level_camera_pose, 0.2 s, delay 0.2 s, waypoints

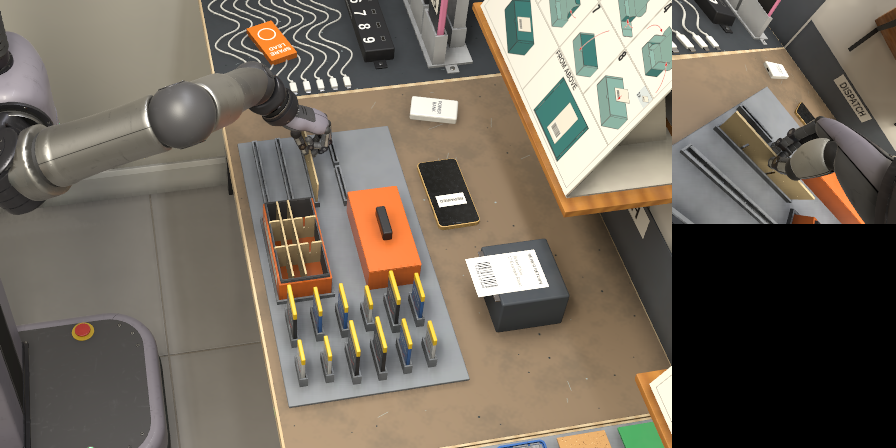R -6 1369 1355, 0 100 0, 98 0 19, 0, tips 13 33 105, 20 45 105, 5 45 105, -8 34 55. Base. Camera 1433, 2 76 65, 100 -3 0
R498842589500600500598500519000t500500500i500500500m500500500r500500500 B500500500

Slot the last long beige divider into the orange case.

R498827581500600500598500519000t501510496i499498498m500495498r500500496
